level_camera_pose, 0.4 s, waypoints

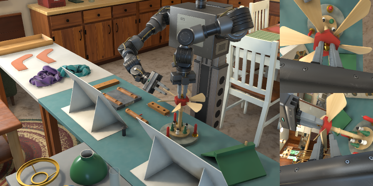R 126 692 1351, 66 15 -73, -50 81 -29, 16. L 198 678 1273, 0 100 0, 99 0 16, 15. Base. Camera 912, 0 46 89, 100 1 0
R531673588566515427450581471016 L549669568500600500599500516015 B500500500

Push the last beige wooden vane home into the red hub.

R530673589566516426449581472020 L549669569500600500599500516000 B500500501
